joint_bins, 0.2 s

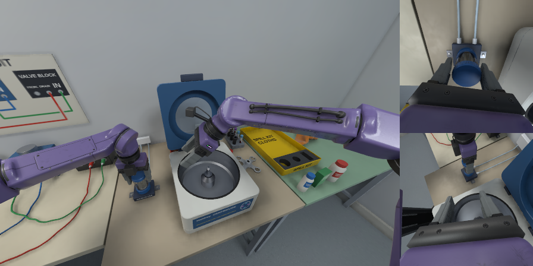R joints 136 32 62 101 -11 -58 152, 463 29 234, 2 65 -76, 100 0 2, 60. L joints 115 54 71 107 71 105 24, 485 226 89, 0 0 -100, 12 -99 0, 64. Torso joints 670. Base. Camera 138 -4 553, 82 -3 -57, -4 -100 0

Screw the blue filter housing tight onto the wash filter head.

128 128 128 128 128 128 128 162 123 129 134 128 124 131 212 175 128 128 128 128
